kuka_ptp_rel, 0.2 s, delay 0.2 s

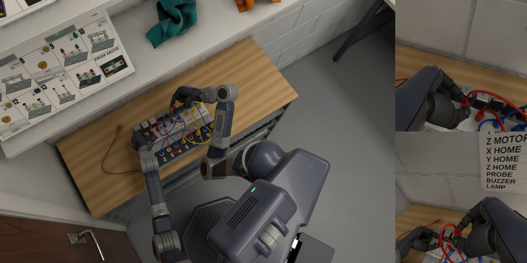R joints 1 29 55 110 31 -106 0, 464 -334 259, 32 64 -70, 89 -45 0, 1, tips 15 36 124, 16 59 125, 7 45 63, -10 43 56, -22 42 51. L joints -27 39 -26 49 8 -31 69, 557 -236 84, 0 -69 -72, -100 -3 2, 2, tips 15 -34 124, 16 -57 125, 7 -45 63, -10 -43 56, -22 -42 51. Torso joints 638. Base. Camera 156 74 1444, 15 -29 -95, -88 -47 1

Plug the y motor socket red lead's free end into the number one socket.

R: GRIP(0.0)
L: PTP_REL {A1 -0.18, A2 -0.14, A3 0.06, A4 -0.78, A5 -0.72, A6 0.93, A7 0.21}
L: GRIP(0.0)
